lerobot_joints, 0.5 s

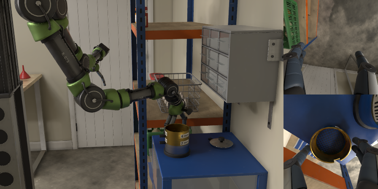R joints -17 20 75 16 -58 155, 623 -26 35, 0 0 -100, -78 -62 0, 107, tips 0 -62 145, 12 63 147, -12 63 147. L joints 64 32 69 -40 -114 -77, 260 739 106, 0 0 -100, -100 0 0, 126, tips 0 75 145, 12 -74 147, -12 -74 147. Torso joints 742. Base. Camera 253 -1324 578, 15 95 -26, 99 -16 -2
{"right_j1.pos": -17.1, "right_j2.pos": 20.0, "right_j3.pos": 75.3, "right_j4.pos": 15.8, "right_j5.pos": -58.3, "right_j6.pos": 154.8, "right_grip.pos": 85, "right_thumb_x.pos": 0.0, "right_thumb_y.pos": -61.6, "right_thumb_z.pos": 145.3, "right_index_x.pos": 11.5, "right_index_y.pos": 62.7, "right_index_z.pos": 146.9, "right_middle_x.pos": -11.5, "right_middle_y.pos": 63.1, "right_middle_z.pos": 146.9, "left_j1.pos": 64.3, "left_j2.pos": 31.8, "left_j3.pos": 68.8, "left_j4.pos": -39.5, "left_j5.pos": -114.5, "left_j6.pos": -76.8, "left_grip.pos": 100, "left_thumb_x.pos": 0.0, "left_thumb_y.pos": 75.2, "left_thumb_z.pos": 145.4, "left_index_x.pos": 11.5, "left_index_y.pos": -74.1, "left_index_z.pos": 146.5, "left_middle_x.pos": -11.5, "left_middle_y.pos": -74.1, "left_middle_z.pos": 146.5, "t1.pos": 742.4, "forward.pos": 0.0, "left.pos": 0.0, "turn_left.pos": 0.0}

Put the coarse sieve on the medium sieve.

{"right_j1.pos": -17.2, "right_j2.pos": 20.1, "right_j3.pos": 74.3, "right_j4.pos": 15.9, "right_j5.pos": -57.3, "right_j6.pos": 154.6, "right_grip.pos": 75, "right_thumb_x.pos": 0.0, "right_thumb_y.pos": -57.6, "right_thumb_z.pos": 145.2, "right_index_x.pos": 11.5, "right_index_y.pos": 55.2, "right_index_z.pos": 146.8, "right_middle_x.pos": -11.5, "right_middle_y.pos": 55.6, "right_middle_z.pos": 146.8, "left_j1.pos": 64.3, "left_j2.pos": 31.8, "left_j3.pos": 68.8, "left_j4.pos": -39.5, "left_j5.pos": -114.5, "left_j6.pos": -76.8, "left_grip.pos": 100, "left_thumb_x.pos": 0.0, "left_thumb_y.pos": 75.2, "left_thumb_z.pos": 145.4, "left_index_x.pos": 11.5, "left_index_y.pos": -74.1, "left_index_z.pos": 146.5, "left_middle_x.pos": -11.5, "left_middle_y.pos": -74.1, "left_middle_z.pos": 146.5, "t1.pos": 742.4, "forward.pos": 0.2, "left.pos": 0.1, "turn_left.pos": 0.0}
